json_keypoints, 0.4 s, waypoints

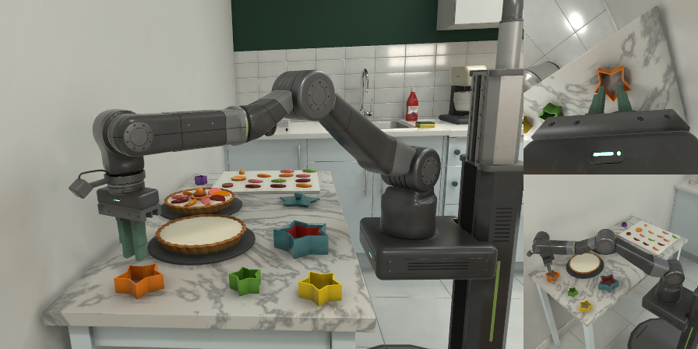R 681 407 77, -1 -1 -100, 89 -45 0, 20. Base. Camera 401 1104 381, 5 -97 -23, -100 -5 -4
{"arm": {"points": [681.6, 408.0, 196.9, 662.6, 416.3, 77.0, 698.5, 398.0, 76.8]}, "base": [0.0, 0.0, 0.000]}

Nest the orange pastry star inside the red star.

{"arm": {"points": [683.1, 409.5, 184.9, 664.7, 418.1, 65.0, 700.7, 400.0, 64.9]}, "base": [0.0, -0.1, 0.000]}
